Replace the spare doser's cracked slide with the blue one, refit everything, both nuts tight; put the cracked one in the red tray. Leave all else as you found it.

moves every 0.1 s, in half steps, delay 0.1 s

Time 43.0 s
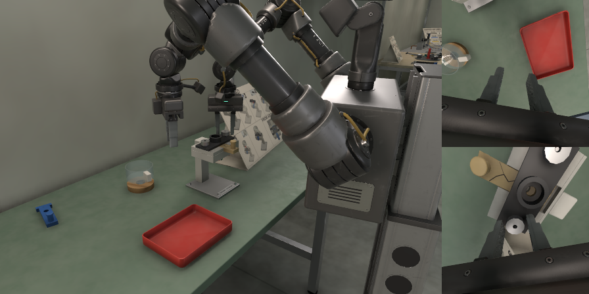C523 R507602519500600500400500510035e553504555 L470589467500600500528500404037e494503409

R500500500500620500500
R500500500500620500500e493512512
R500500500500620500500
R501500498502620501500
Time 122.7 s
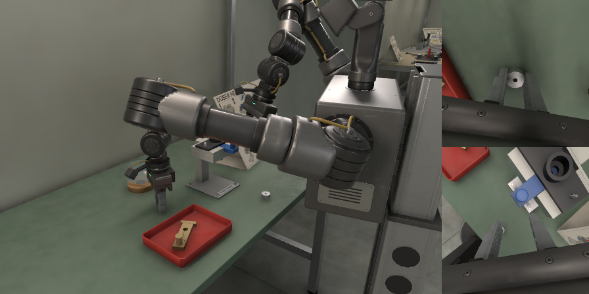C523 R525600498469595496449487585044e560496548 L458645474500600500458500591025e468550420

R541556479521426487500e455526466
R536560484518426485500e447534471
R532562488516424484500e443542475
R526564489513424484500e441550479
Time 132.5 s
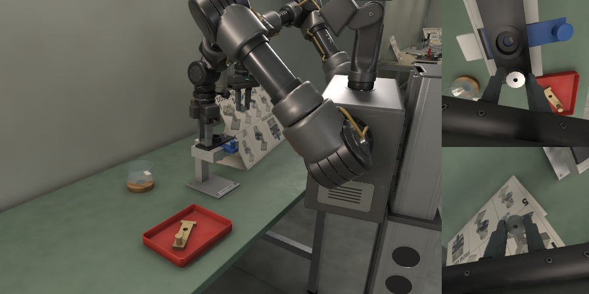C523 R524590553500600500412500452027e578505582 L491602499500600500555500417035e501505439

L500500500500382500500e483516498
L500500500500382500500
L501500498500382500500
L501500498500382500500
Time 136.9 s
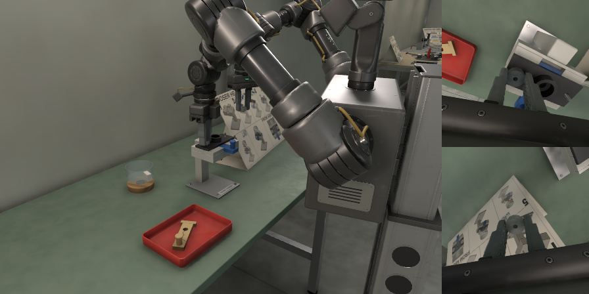C523 R524590553500600500412500452027e578505582 L492601499500600500553500585025e500506439

L499500502500618500500
L499500502500620500500e510494503
L499500502500620500500
L499500502500618500500e500500500
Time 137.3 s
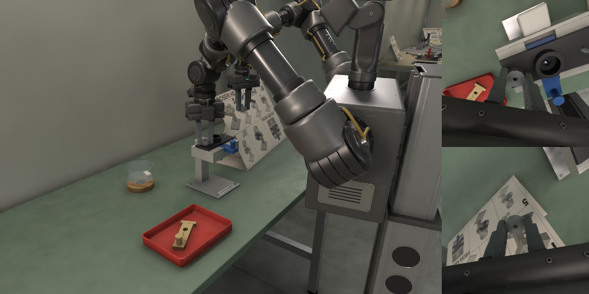C523 R524590553500600500412500452027e578505582 L492601499500600500598500519025e504503440

L499500502499620502500
L499500502500620500500e498502499
L501500503500620500500e495504497
L502500501500620500500e496502498
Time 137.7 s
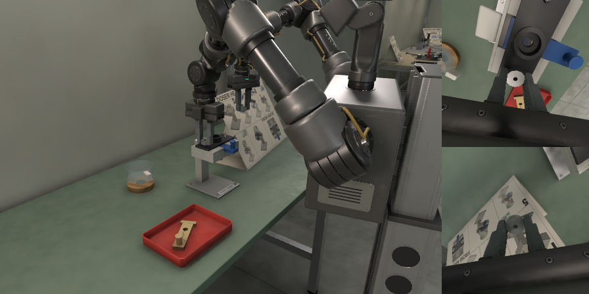C523 R524590553500600500412500452027e578505582 L491601499500600500579500439025e505502440

L502500501500618500500e498500499
L502500501500620500500
L502500501500612500510
L502500501500572500500
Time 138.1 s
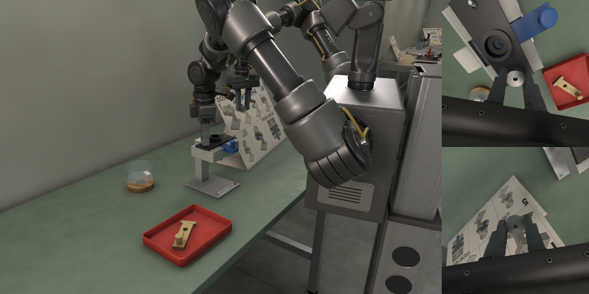C523 R524590553500600500412500452027e578505582 L491602499500600500509500400025e505502440

L500500500500530500500
hold
hold
hold
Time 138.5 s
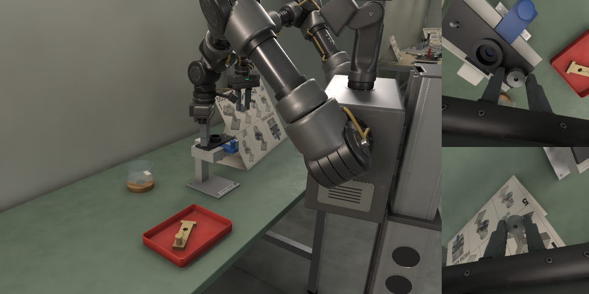C523 R524590553500600500412500452027e578505582 L491602499500600500486500401035e507501441

hold
hold
L500500500500454500500
L500500500500408500500
L500500500500382500500
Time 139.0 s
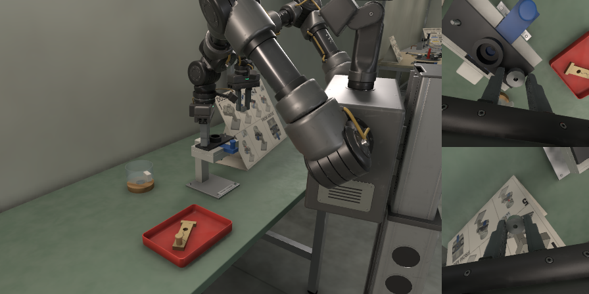C523 R524590553500600500412500452027e578505582 L491602499500600500496500400035e506502441

L500500500500380500500
L500500500500382500500
L501500498500382500500
L501502498500382500500
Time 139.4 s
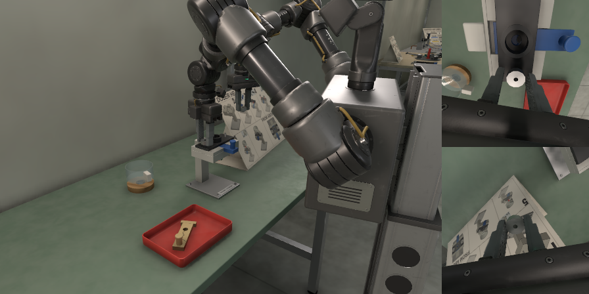C523 R524590553500600500412500452027e578505582 L491601499500600500571500430035e500505439

L500500500502382501500
L500500500500380500500
L500500500500382500500e484516500
L500500500500382500500
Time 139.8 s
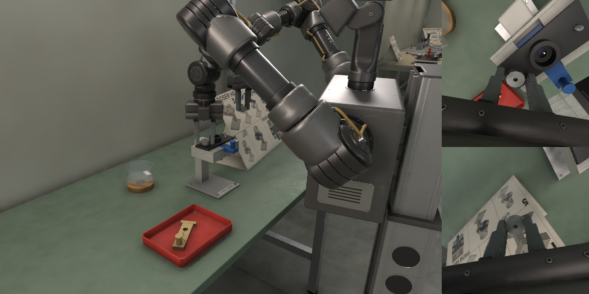C523 R524590553500600500412500452027e578505582 L491602499500600500600500506035e495510438

L502500501499382502500
L501500498500380500500
L500500500500382500500
L500500500500382500500e487518499
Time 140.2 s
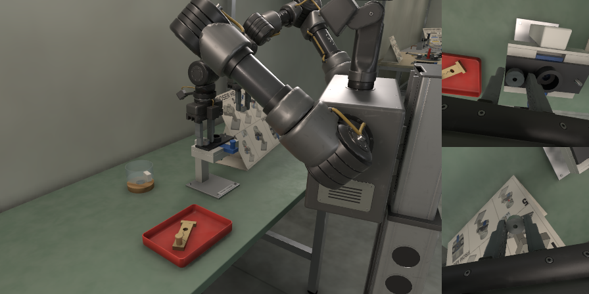C523 R524590553500600500412500452027e578505582 L492602499500600500562500578035e491514438

L502500501500380500500
L503500499500382500500e490512501
L501500498500382500500e497502501
L498500499500380500500
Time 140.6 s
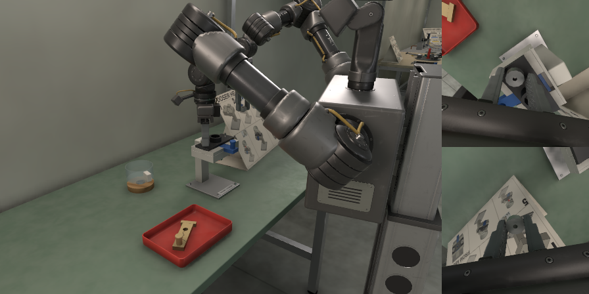C523 R524590553500600500412500452027e578505582 L492602499500600500484500599035e488518438

L500500500500380500500e504498502
L500500500500380500500
L500498500500382500500e504496500
L500500500500380500500e502498501
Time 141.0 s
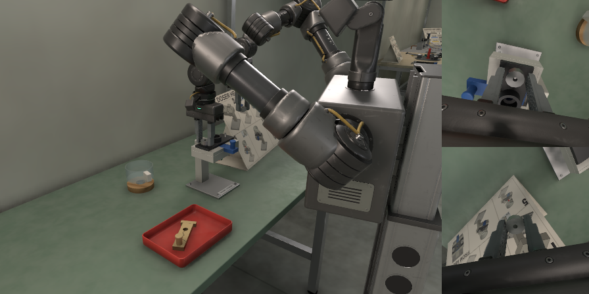C523 R524590553500600500412500452027e578505582 L491602499500600500416500555035e488518438

L500500500500380500500e502498501
L501500498500380500500e500498500
L501500498500390500500
L500500500500428500500
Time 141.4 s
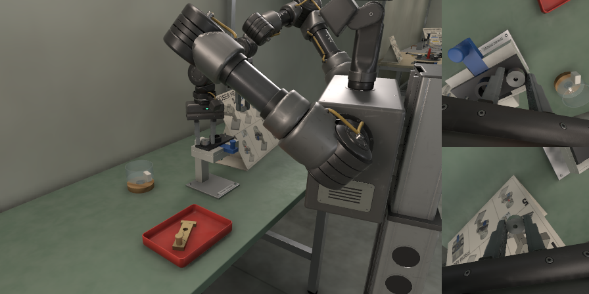C523 R524590553500600500412500452027e578505582 L492602499500600500403500474035e488517438

L500500500500468500500
hold
L500500500500500500481
hold
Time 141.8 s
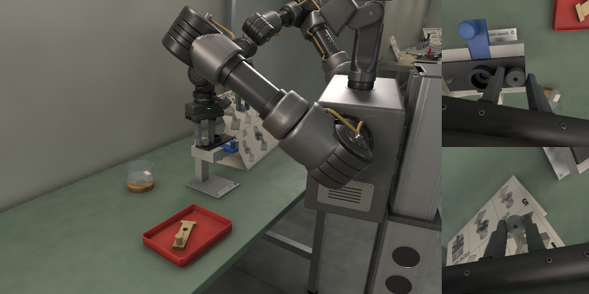C523 R524590553500600500412500452027e578505582 L491602499500600500417500444035e488519438

hold
hold
hold
hold
L500500500500548500500e510486499
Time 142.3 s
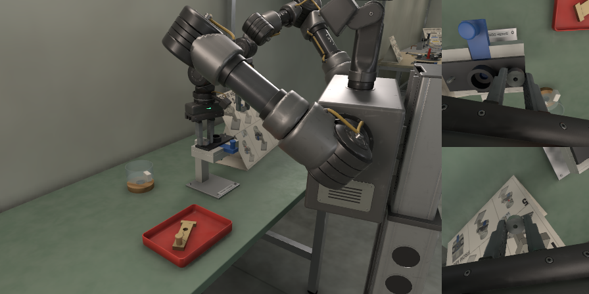C523 R524590553500600500412500452027e578505582 L491602499500600500417500444026e488519438

L500500500500594500500
L501500498500616500500
L500500500500618500500e518480501
L500500500500620500500
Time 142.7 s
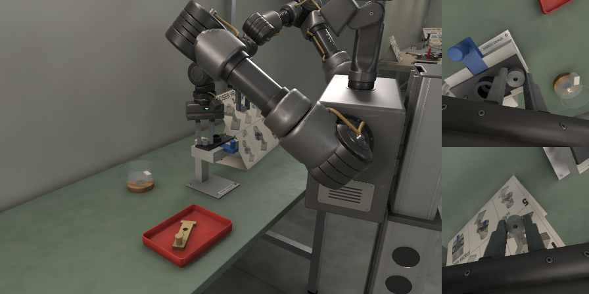C523 R524590553500600500412500452027e578505582 L491602499500600500400500492026e490516438

L500500500500620500500
L500500500500618500500e521478503
L500500500500620500500
L500500500500618500500
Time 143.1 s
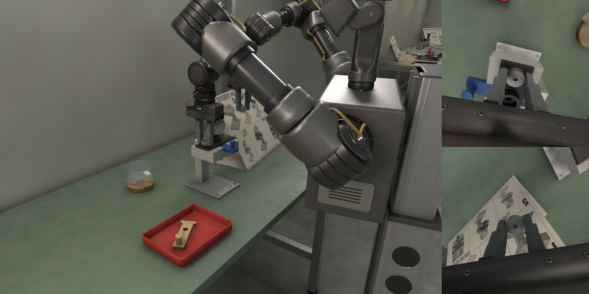C523 R524590553500600500412500452027e578505582 L492602499500600500428500569026e493512438

L500500500499618502500
L500500500499620502500e526478507
L500500500500620500500
L500500500500620500500
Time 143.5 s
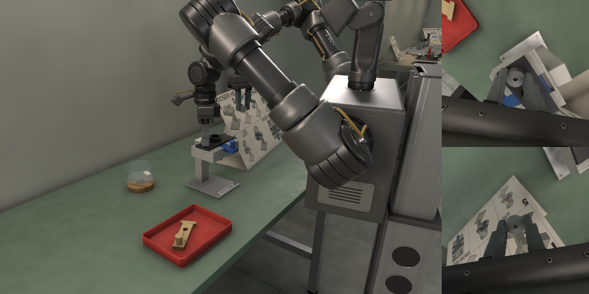C523 R524590553500600500412500452027e578505582 L492602499500600500502500600026e498508439

L500500500499620502500e529480509
L500500500499620502500
L499500502500618500500
L499500502500618500500e513492505
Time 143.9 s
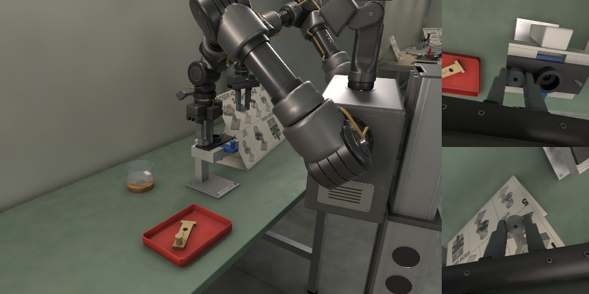C523 R524590553500600500412500452027e578505582 L492602499500600500576500565026e503504440

L499500502500620500500e509496505
L499500502500620500500e502500501
L499500502500620500500e496502500
L499500502500620500500e497502501
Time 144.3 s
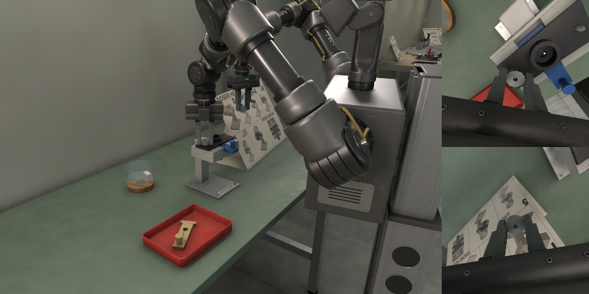C523 R524590553500600500412500452027e578505582 L492602499500600500599500487026e505503440

L500500500500620500500e498500499
R500500500 L502500501500618500500e500500500
L502500501500618500500e496502500
L502500501500618500500
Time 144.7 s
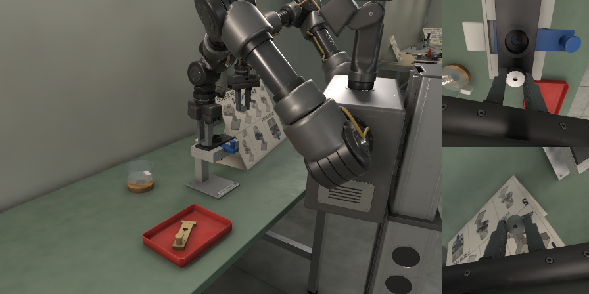C523 R524590553500600500412500452027e578505582 L491602499500600500557500418026e504503440

L502500501500612500510
L502500501500574500509
L502500501500530500500
hold
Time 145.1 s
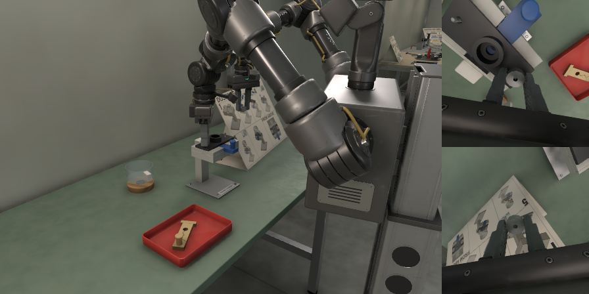C523 R524590553500600500412500452027e578505582 L492602499500600500488500401035e506502441

hold
hold
hold
hold
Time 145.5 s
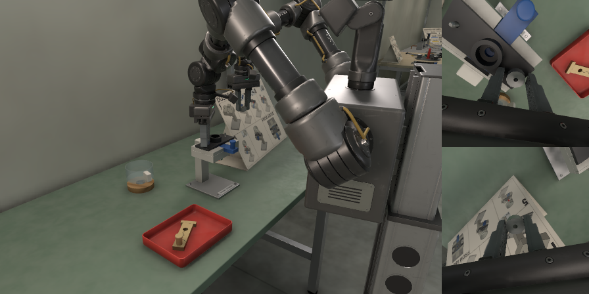C523 R524590553500600500412500452027e578505582 L492602499500600500486500401035e506501441

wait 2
L498500499500454500500
L500500500500406500500
L500500500500384500500
L500500500500382500500
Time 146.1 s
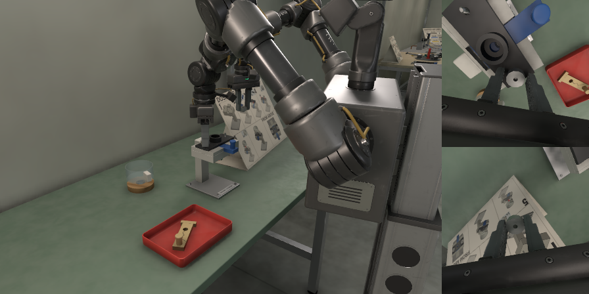C523 R524590553500600500412500452027e578505582 L492602499500600500517500401035e504503440

L500500500500382500500
L501500498500380500500
L501500498500380500500
L500500500502380501500e481516497
